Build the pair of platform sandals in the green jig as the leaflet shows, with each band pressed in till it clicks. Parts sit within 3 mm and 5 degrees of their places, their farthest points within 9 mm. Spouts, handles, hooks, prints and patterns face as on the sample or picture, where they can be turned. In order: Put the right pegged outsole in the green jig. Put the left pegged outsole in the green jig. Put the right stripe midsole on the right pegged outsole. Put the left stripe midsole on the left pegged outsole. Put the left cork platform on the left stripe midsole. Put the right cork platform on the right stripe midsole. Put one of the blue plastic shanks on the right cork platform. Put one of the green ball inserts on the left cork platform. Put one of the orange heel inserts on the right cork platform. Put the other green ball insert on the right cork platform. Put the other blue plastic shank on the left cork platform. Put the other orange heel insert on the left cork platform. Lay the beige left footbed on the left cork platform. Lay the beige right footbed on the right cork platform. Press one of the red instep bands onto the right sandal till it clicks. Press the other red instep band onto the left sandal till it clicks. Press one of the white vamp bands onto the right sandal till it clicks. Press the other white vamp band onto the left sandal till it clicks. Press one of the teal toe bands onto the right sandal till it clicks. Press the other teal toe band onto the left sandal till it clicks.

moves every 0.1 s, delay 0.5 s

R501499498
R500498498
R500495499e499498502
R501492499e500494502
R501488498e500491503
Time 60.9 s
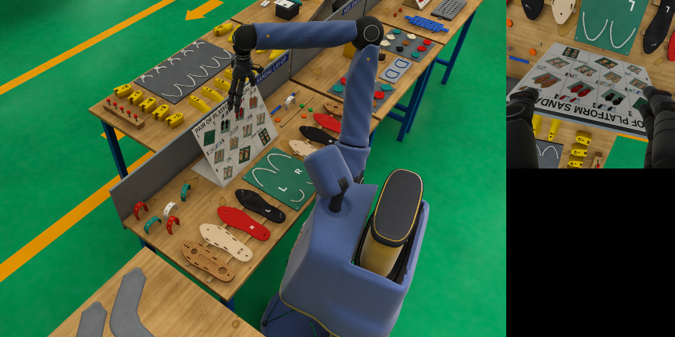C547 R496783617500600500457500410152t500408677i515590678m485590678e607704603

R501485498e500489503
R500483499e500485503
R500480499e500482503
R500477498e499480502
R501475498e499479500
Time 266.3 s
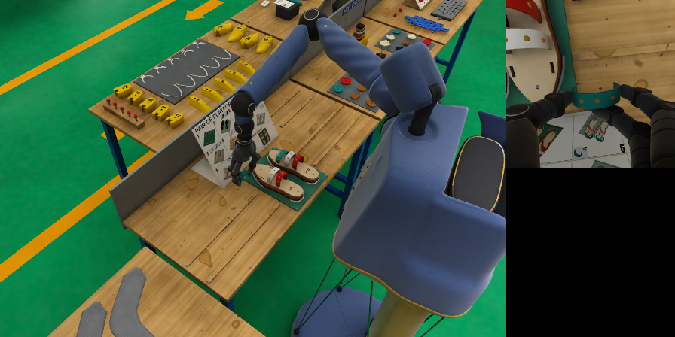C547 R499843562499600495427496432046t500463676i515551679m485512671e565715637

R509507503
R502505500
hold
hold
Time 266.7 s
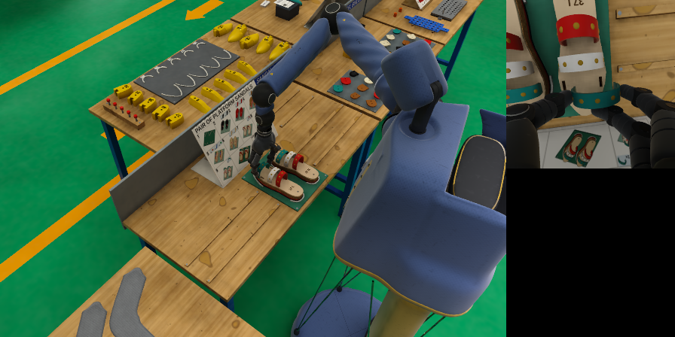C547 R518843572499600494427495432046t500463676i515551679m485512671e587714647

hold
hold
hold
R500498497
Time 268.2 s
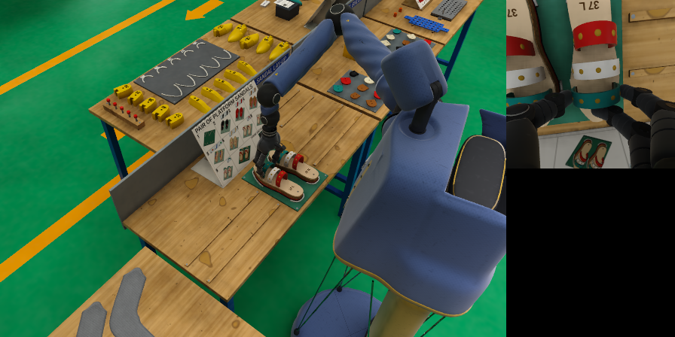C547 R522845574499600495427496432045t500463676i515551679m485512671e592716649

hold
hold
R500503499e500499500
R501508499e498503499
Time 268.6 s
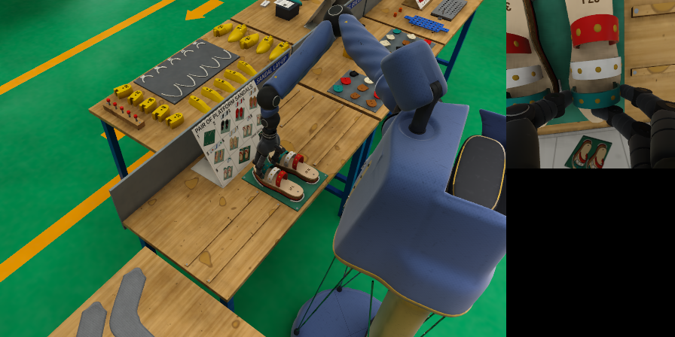C547 R521848574498600497427497432045t500463676i515551679m485512671e590718648

R501511500e500508500
R501514500t500533488i500458491
hold
R500510499
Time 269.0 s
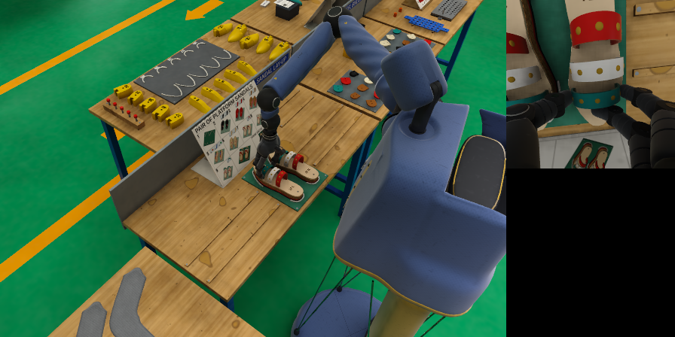C547 R521849574498600497427496432045t500463676i515551679m485512671e590719648

hold
hold
R499505498
R500501498
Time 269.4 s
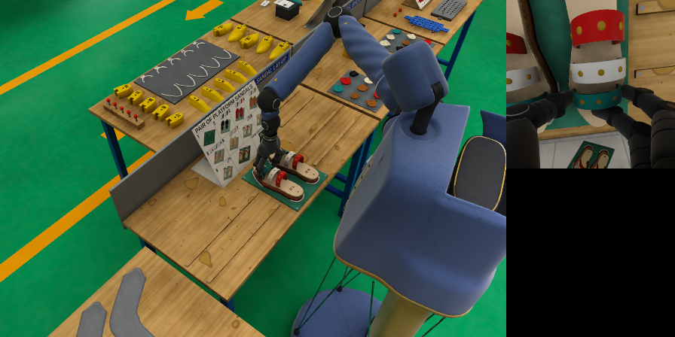C547 R522851575498600497427496432045t500465675i515553678m485512671e590719648

R500498499
R500495499
R500495499
hold
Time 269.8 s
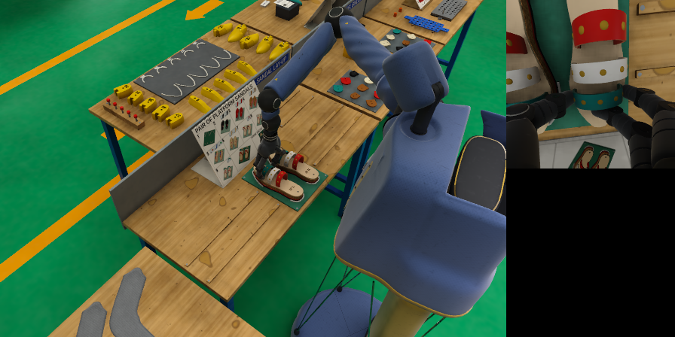C547 R522851575498600496427496432044t500466674i515554678m485512671e591719648

hold
R500495498
hold
R500496499
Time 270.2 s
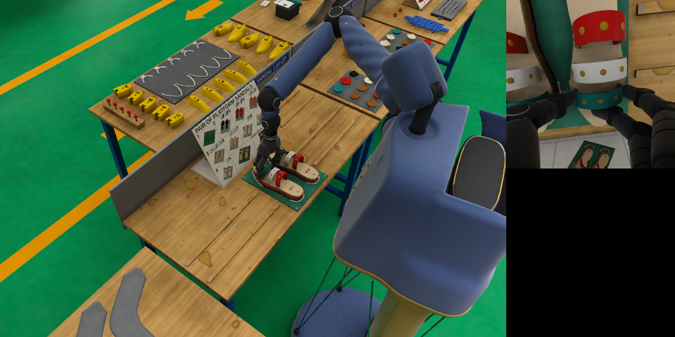C547 R522851575498600496427496432044t500467675i515555679m485512671e591719648

hold
hold
hold
R501500499
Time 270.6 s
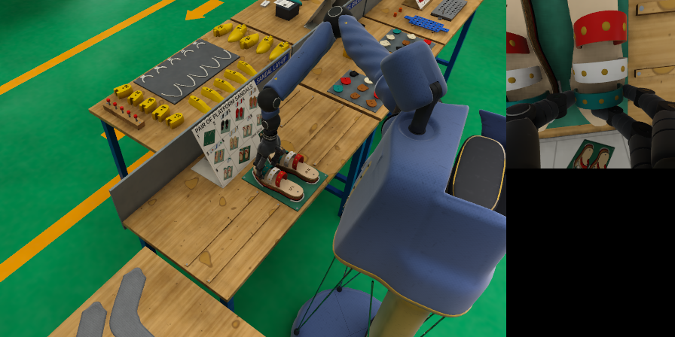C547 R522850575498600497427496432043t500467675i515555679m485512671e591718648

R502501499t500522493i500464494
R502502499t500507498i500487500
R502502499t500499500i500501500m500501500
Rt500498500i500502500m500502500
Rt500497500i500503500m500504500
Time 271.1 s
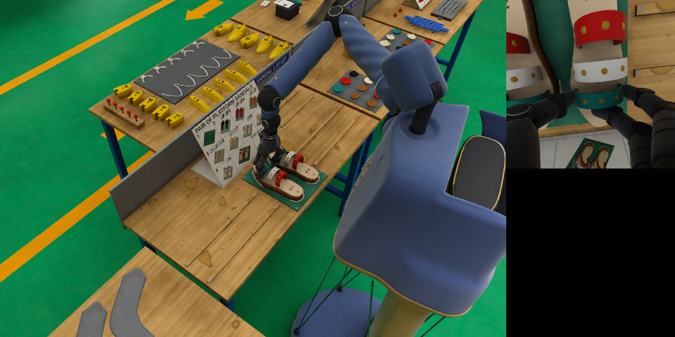C547 R522849575498600497427496432043t500467675i515555679m485512671e591718648

R500499498t500497500i500503501m500505501
R500498498t500483501i500512500m500526505
R499493497t500479501i500515499m500537506
R498487497t500483501i500510499m500534505
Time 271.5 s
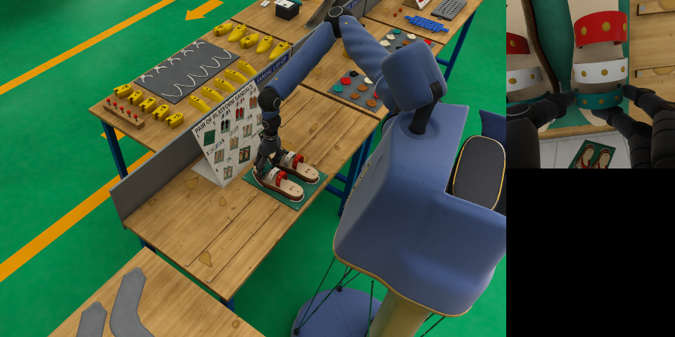C547 R522850575498600497427496432046t500466675i515556679m485512671e591719649

R499476498t500491501i500502499m500521502
R501466498i500497500m500510501e506481500
R505460495i500495500e509477501
R509459493i500494500e511477501
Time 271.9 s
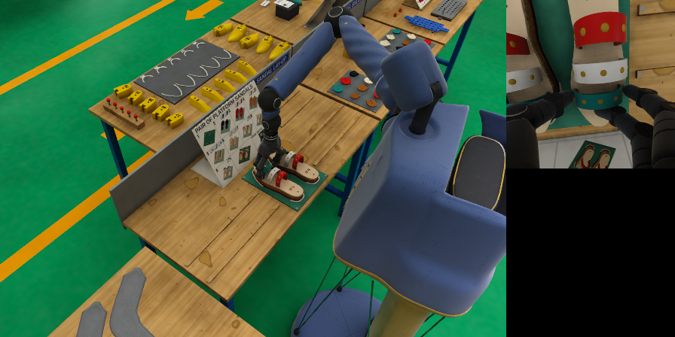C547 R522850575498600497427496432059t500460675i515562679m485520673e591719648

R511461491i500493500
R512465490i500493500
R509475492i500493500m500501500
R506484494i500494500
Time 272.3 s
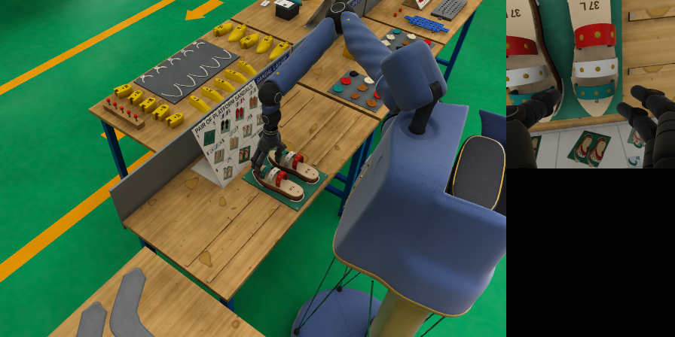C547 R522841574498600497427496432097t500442677i515570678m485554678e592713649

R502492496
R501497498
hold
hold
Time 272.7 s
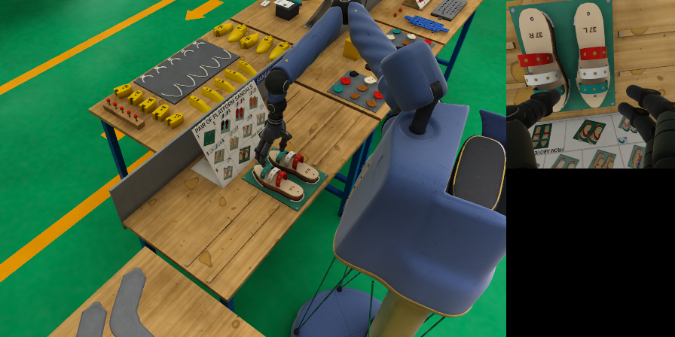C547 R526824571497600497427496432095t500442677i515563678m485556678e597704649

hold
hold
hold
hold
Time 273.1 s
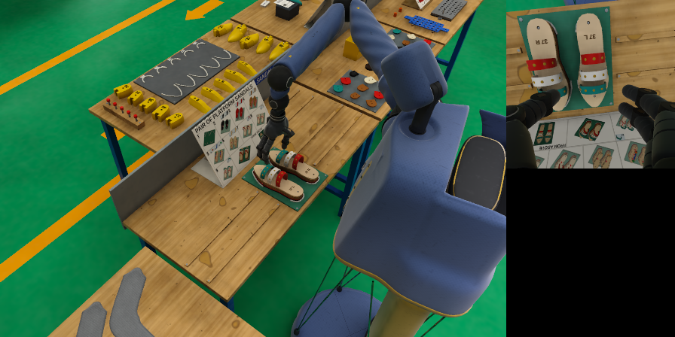C547 R528820570498600497427496432092t500442677i515557678m485556678e597702649

hold
hold
hold
hold
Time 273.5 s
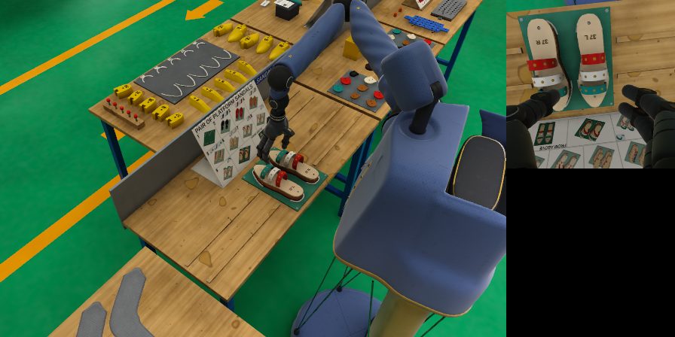C547 R528820570498600497427496432092t500442677i515557678m485556678e598702649

hold
hold
hold
